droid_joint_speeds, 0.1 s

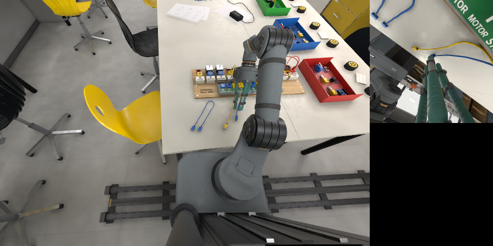R joints 33 -25 57 77 -37 114 -128, 422 -116 52, -73 12 -67, 67 -9 -74, 24. Torso joints 636. Base. Head 0 63. Camera 3 169 699, 45 0 -89, 0 -100 0

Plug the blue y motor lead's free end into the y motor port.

[0.14, -0.19, -0.06, 0.43, 0.29, -0.52, 0.28, 0.83, 0.000, 0.000, 0.000, 0.00, 0.00, 0.00]
